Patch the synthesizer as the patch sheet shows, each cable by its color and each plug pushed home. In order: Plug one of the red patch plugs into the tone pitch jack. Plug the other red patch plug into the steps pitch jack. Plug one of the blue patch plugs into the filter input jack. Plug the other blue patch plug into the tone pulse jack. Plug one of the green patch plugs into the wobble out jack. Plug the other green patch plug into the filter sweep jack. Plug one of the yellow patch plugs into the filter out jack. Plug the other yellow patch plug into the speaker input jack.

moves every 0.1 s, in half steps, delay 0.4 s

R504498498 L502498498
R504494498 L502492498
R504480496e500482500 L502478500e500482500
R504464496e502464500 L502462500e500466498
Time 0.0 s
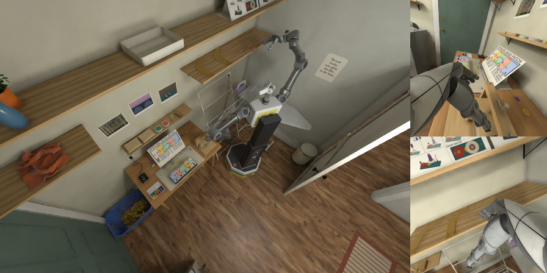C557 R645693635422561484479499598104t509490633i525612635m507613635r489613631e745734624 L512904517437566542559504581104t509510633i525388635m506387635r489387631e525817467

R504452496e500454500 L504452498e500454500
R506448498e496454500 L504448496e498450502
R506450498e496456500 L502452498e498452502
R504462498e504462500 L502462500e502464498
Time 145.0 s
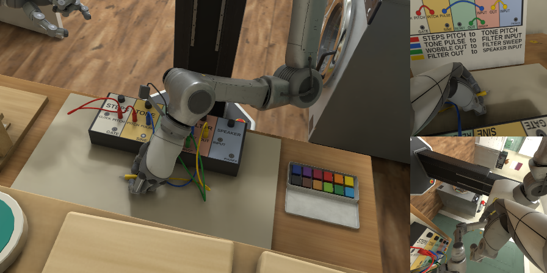C551 R440622422585535460543499591039t513513628i516589630m506547580r489544572e363612499 L477674359451587509502491600002t517463622i519436624m507453580r489457571e573656426

Lt501489495i502511493m500500496r500500497
Lt501488495i502511494r500500497
Lt501487495i502511494m500500497r500500497
L502496501t501492497i501506497m500500497r500500497
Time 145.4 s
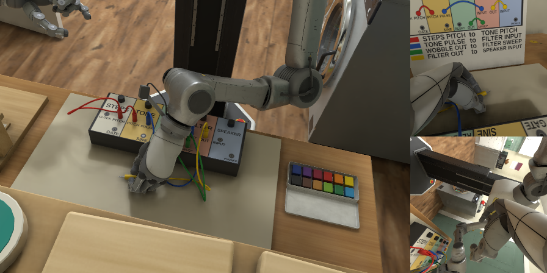C551 R440622422585535460543499590039t513513628i516589630m506547580r489544572e363612499 L477674359452587509502491600000t518461623i519440624m507453580r489457571e573656426

L500492493t500494498i500505498m500500497r500500497
L499484482m500500497r500499497e495486476
L497472470498502499500m500500497r500499497
L497462463496504499500
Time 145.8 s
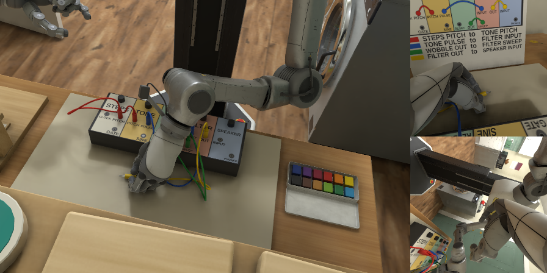C551 R440622422585535460543499590039t513513628i516589630m506547580r489544572e363612499 L477674359452587509502491600000t518460622i520441623m507453575r489456567e573656426

L498454466486510495500i501505498m500500497r500499497
L502448474479518492500
L505446484474522491500
L509446491473524490500t501493498m500499498r500499499
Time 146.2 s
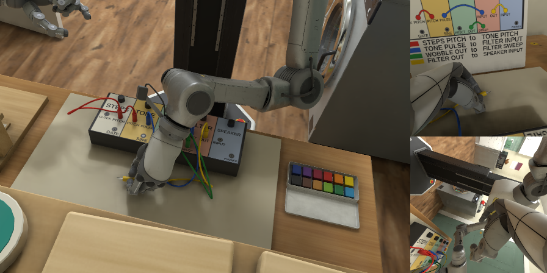C551 R440622422585535460543499590039t513513628i516589630m506547580r489544572e363612499 L476671355452587509503492600000t518460622i519441624m507453572r489456564e573653421

L511448498473524490500
L513450502475524489500e533470472
L514452505475524489500e534470473
L514454508474522491500t501493497i501506497m500499500e535472479
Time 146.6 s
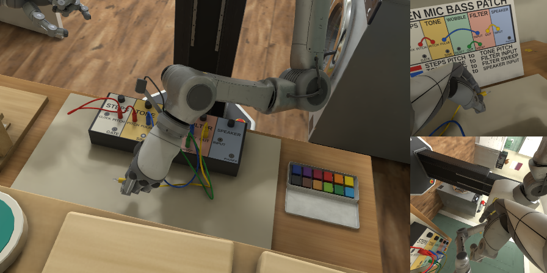C551 R440622422585535460543499591039t513513628i516589630m506547580r489544572e363612499 L476659348458591500516507598000t518460622i519441624m507453569r489455561e576646412

L517456510474522491500t501492497e537476483
L521458513474524491500t501494497i501505498
L523464517475524489500t500492497i501506497
L527466517475524489500t500491496i501508496
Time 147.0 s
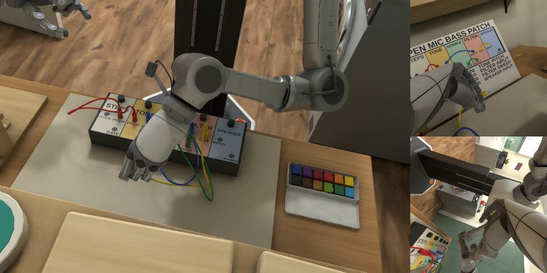C551 R440623422585535460543499591039t513513628i516589630m506547580r489544572e363612499 L479649348465593489535524591000t518460623i519440624m507452568r489454560e583640407

L529468518474524491500t501489495i502509495
L530472520474524491500t501488495i502510495
L532478521475522489500t501487494i502511494
L533480522475522489500t501486494i502512494
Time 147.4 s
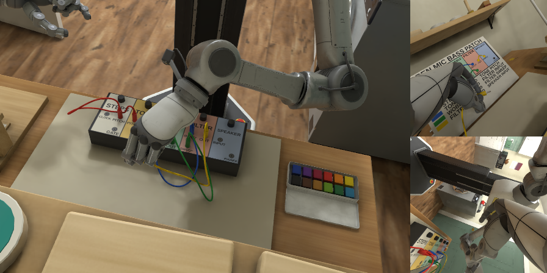C551 R440622422585535460543499591039t513513628i516589630m506547580r489544572e363612499 L483640350470592476552537577000t518460622i519440624m507451568r489454560e593635405

L534482525475524489500t501486494
L534486525475524489500t501486494
L537488524476524492500t501486494
L537490524476524492500t501486494
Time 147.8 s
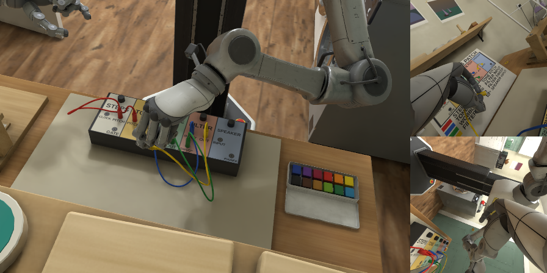C551 R440622422585535460543499591039t513513628i516589630m506547580r489544572e363612499 L490635354472589463567546559000t518460622i519441624m507451568r489454560e604630406

L536490526475524489500t501486494
L536492526475522489500t501486494
L537494527475522489500t501486494
L536496529475524489500t502486494
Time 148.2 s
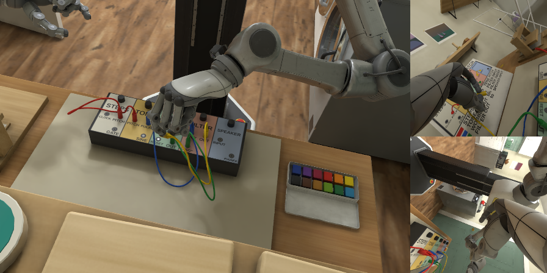C551 R440622422585535460543499591039t513513628i516589630m506547580r489544572e363612499 L497632358470583452579550536000t518460622i521441624m507451568r489454560e617625409

L536496529474524491500t502486494
L536498529474524491500
L536500529475524489500
L536502529475524489500
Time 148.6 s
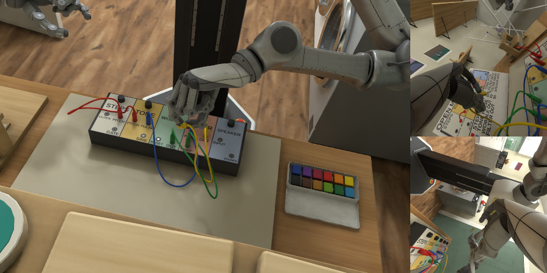C551 R440622422585535460543499591039t513513628i516589630m506547580r489544572e363612499 L504630364468575442587547512000t518460622i521441624m507451568r489454560e628617414

L536504532475524489500
L535508533475522489500
L535512533475522489500
L535516530475524489500
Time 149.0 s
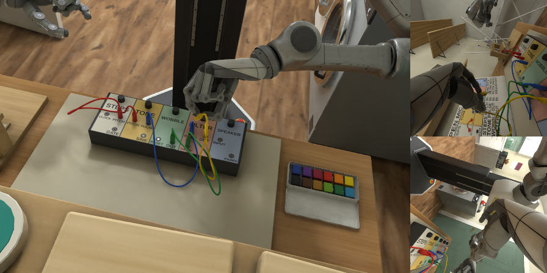C551 R440622422585535460543499591039t513513628i516589630m506547580r489544572e363612499 L511629370462565434591540488000t518460622i521440624m507451568r489454560e639610420

L533524526474524491500
L528534523474524491500
L520544517474522488500
L510550510475522489500
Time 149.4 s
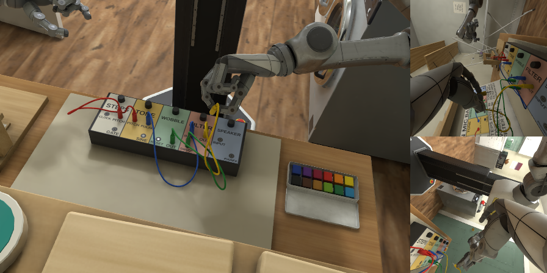C551 R440622422585535460543499591039t513513628i516589630m506547580r489544572e363612499 L519631376455555430589528466000t518460622i521440624m507451568r489454560e647603428

L506554505477522491500
L505550504481518491500
L503538502489512495500
L502524501495506496500t502488494i500510495
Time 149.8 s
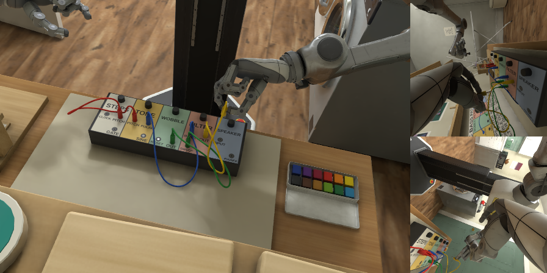C551 R440622422585535460543500590039t513513628i516589630m506547580r489544572e363612499 L523638381447545428583513446000t518460622i521440624m507451568r489454560e650603433

L500512503t502492497i500505498r500499500
Lt502493497i500504498
Lt502493497
hold
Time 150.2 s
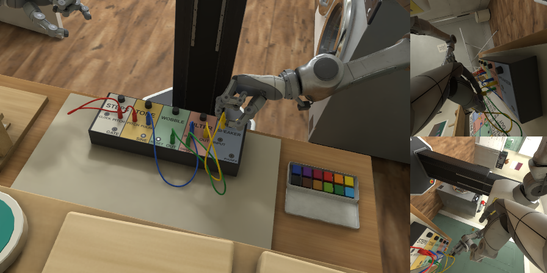C551 R440622422585535460543499590039t513513628i516589630m506547580r489544572e363612499 L524648381441539430577502436000t518460622i521440624m507451568r489454560e649606433

Lt502494497
hold
hold
hold
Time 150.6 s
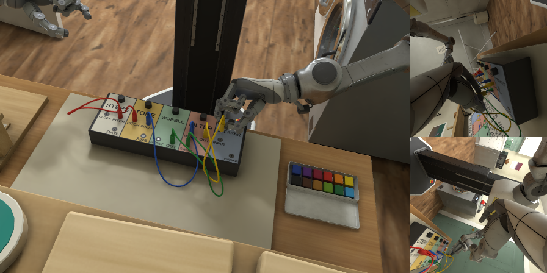C551 R440622422585535460543499591039t513513628i516589630m506547580r489544572e363612499 L524649381441539430577501436000t518460622i519440624m507451568r489453560e648607433

L502506501502500497500
L504512501506500492500
L504514501508500493500
L503512500506500495500t502493497i501505498
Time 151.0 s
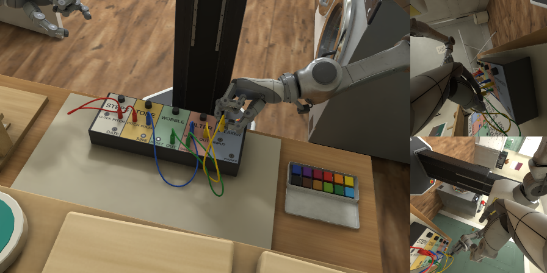C551 R440622422585535460543499590039t513513628i516589630m506547580r489544572e363612499 L524649381441540430577501436000t518460622i519440624m507451568r489453560e648607433

L502510501504500495500
L500508503
L500508503i500505498
L500508503
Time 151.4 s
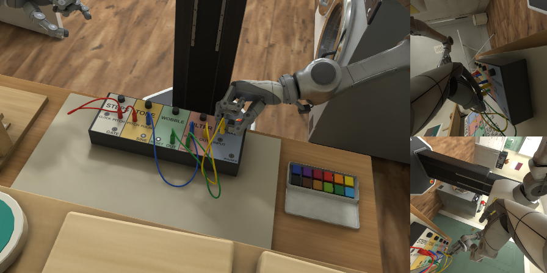C551 R440622422585535460543499590039t513513628i516589630m506547580r489544572e363612499 L524652381442544431577501436000t518460622i519440624m507451568r489453560e648604430

L502508501
L502508501
hold
hold
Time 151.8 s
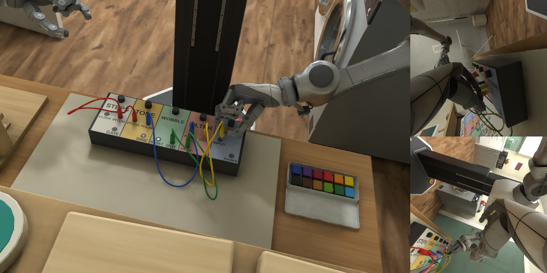C551 R440622422585535460543499591039t513513628i516589630m506547580r489544572e363612499 L524654381443546432577500436000t518460622i519440624m507451568r489453560e647604429

Lt502492497i501507497
Lt502490496i502509496
L502502501t502487494i502512494r500501500
L502504501t503479490i504519489m500501501r500501501
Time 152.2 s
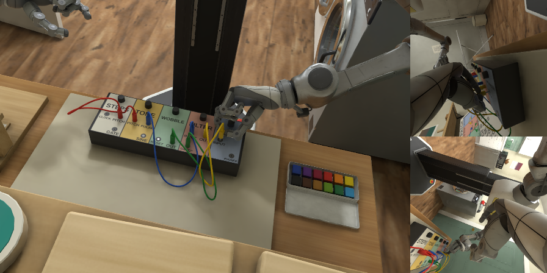C551 R440622422585535460543500590039t513513628i516589630m506547580r489544572e363612499 L524655381443546432577500436000t518460622i519439624m507451568r489453560e647604429

L502508501t504474486i505524484
L500514500t504474486
L500520500t504474486i506525484m500499500
L503520500t504474487r500499499
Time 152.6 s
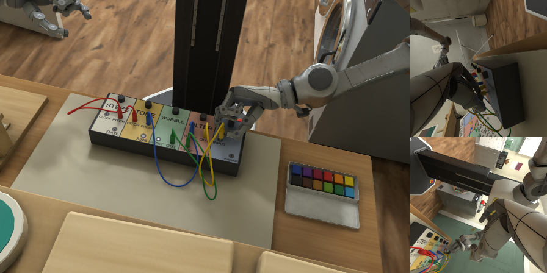C551 R440622422585535460543500590039t513513628i516589630m506547580r489544572e363612499 L524656381443546432577500436000t518460622i519440624m507451568r489454560e647605429

L504522501t504474486
Lt503474487i506525483
L503512500t503474487
Lt503474487
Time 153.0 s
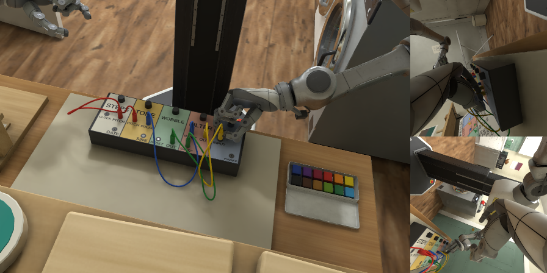C551 R440622422585535460543500590039t513513628i516589630m506547580r489544572e363612499 L524658381443546432577500436000t518459622i519440624m507451568r489454561e647606430

Lt503474487
Lt503474487
L503510500t503474487
L503502500t503474487
L503496500t502480491i504520488
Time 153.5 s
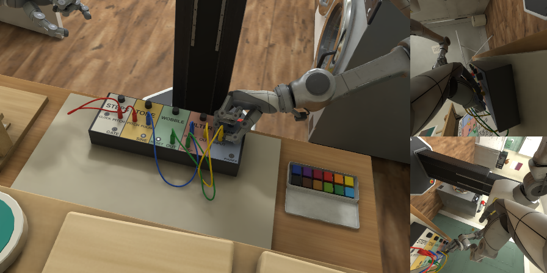C551 R440622422585535460543500590039t513513628i516589630m506547580r489544572e363612499 L524659381443546432577500436000t518459622i519440624m507451568r489453560e646608430

Lt500493497i501507496
L503496502t500501500i500500499
L509490509i500499500
L514484518i500501500
L524472525i500501500
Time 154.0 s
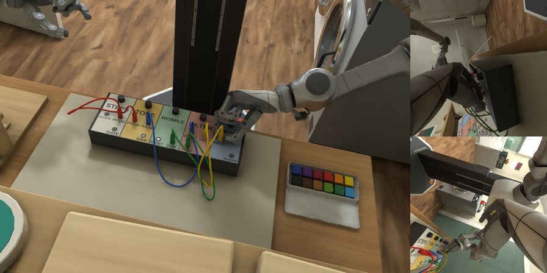C551 R440623422585535460543499590039t513513628i516589630m506547580r489544572e363613499 L524659381443547432577500436000t518459623i519440624m507451568r489453560e647607430

L532458528t500503500i500497500m500502503r500502504
L537440520t499506500i499493500m500500505r500503507
L540426507t499509500i499491500m500501507r500503507
L535420489t498511500i498490500m500500507r500501506
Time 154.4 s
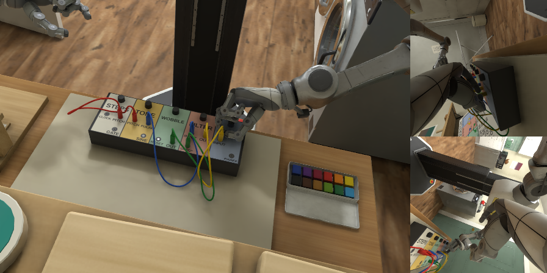C551 R440622422585535460543499591039t513513628i516589630m506547580r489544572e363612499 L526656383443547432577500436000t518460623i519439624m507451568r489453560e650603433

L529418474t498511500i499490500m500499504r500501504
L526422464t498511500i499489500m500501504r500500503
L523428462t498511502i499489501
L518440466t498511505i499489504r500500501
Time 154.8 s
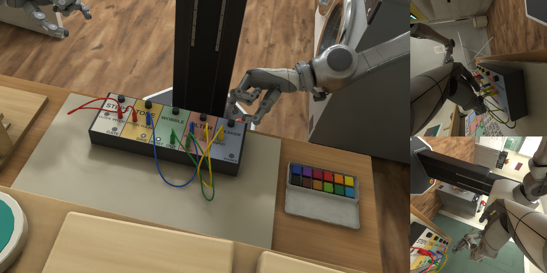C551 R440622422585535460543499591039t513513628i516589630m506547580r489544572e363612499 L535643386443547432577500436009t517467623i518432624m507452574r489456567e656588438

L513454475t498510505i500492505m500500501
L507474488t499505503i500495504
L502490497
hold
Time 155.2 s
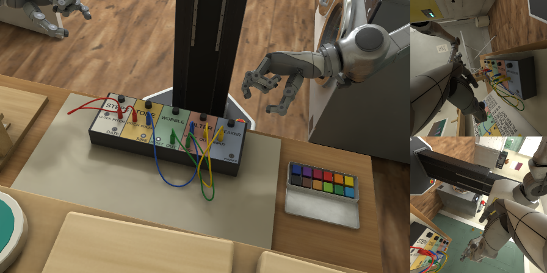C551 R440622422585535460543499590039t513513628i516589630m506547580r489544572e363612499 L540627379443547432577500436029t514481624i517418625m507453579r489456571e657574438

hold
hold
hold
hold
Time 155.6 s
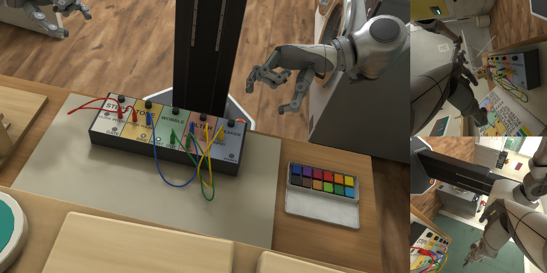C551 R440622422585535460543499591039t513513628i516589630m506547580r489544572e363612499 L541622376443547432577500436039t513487628i516411630m507453580r489457571e657572438

L499500502
hold
L500500503
hold
L500498503
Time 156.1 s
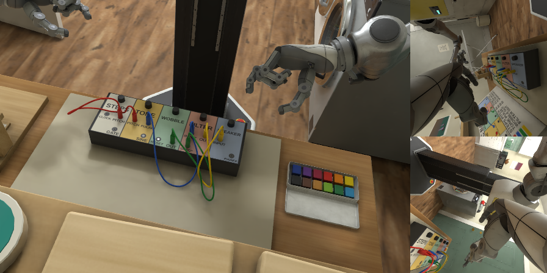C551 R440622422585535460543499590039t513513628i516589630m506547580r489544572e363612499 L541622376443546432577500436039t513487628i516411630m507453580r489457571e657572438

hold
hold
hold
hold
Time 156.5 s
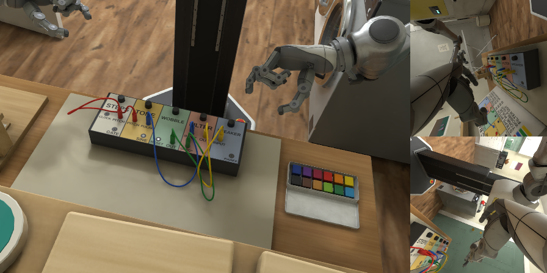C551 R440622422585535460543500590039t513513628i516589630m506547580r489544572e363612499 L541622376443546432577500436039t513487628i516411630m507453580r489457571e657572438

hold
hold
hold
hold
